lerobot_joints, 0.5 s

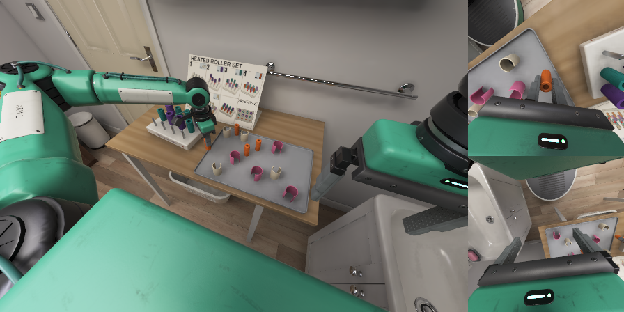R joints 118 34 -69 136 -48 96 -71, 269 -104 347, 0 1 -100, 0 100 1, 110. L joints 103 62 -109 118 92 -80 15, 503 305 102, 0 0 -100, 64 77 0, 23. Torso joints 613. Camera 125 30 559, 59 24 -77, 38 -92 0
{"right_j1.pos": 118.4, "right_j2.pos": 34.0, "right_j3.pos": -69.2, "right_j4.pos": 135.7, "right_j5.pos": -47.6, "right_j6.pos": 96.0, "right_j7.pos": -71.3, "right_grip.pos": 100, "left_j1.pos": 103.2, "left_j2.pos": 61.6, "left_j3.pos": -109.3, "left_j4.pos": 118.0, "left_j5.pos": 91.7, "left_j6.pos": -80.0, "left_j7.pos": 15.3, "left_grip.pos": 21, "t1.pos": 613.2}

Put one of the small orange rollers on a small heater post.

{"right_j1.pos": 118.4, "right_j2.pos": 34.0, "right_j3.pos": -69.1, "right_j4.pos": 135.7, "right_j5.pos": -47.5, "right_j6.pos": 96.0, "right_j7.pos": -71.3, "right_grip.pos": 100, "left_j1.pos": 109.0, "left_j2.pos": 70.1, "left_j3.pos": -105.5, "left_j4.pos": 111.6, "left_j5.pos": 96.7, "left_j6.pos": -89.7, "left_j7.pos": 0.7, "left_grip.pos": 16, "t1.pos": 612.8}
